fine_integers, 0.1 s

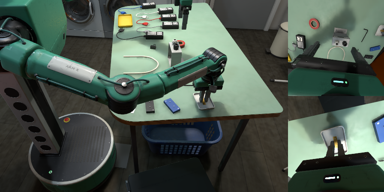R 771 -182 866, 0 1 -100, -100 -5 0, 11. L 701 141 1073, 0 0 -100, 0 -100 0, 110. Camera 513 -834 1530, 0 72 -70, 100 -1 -2
77114,-18200,86599,-22722,21579,64,1112,70094,14106,107315,-31406,-31,31,11000

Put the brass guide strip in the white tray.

77083,-18218,86359,-22723,21589,99,7,70123,14095,107283,-31406,-31,22,11000
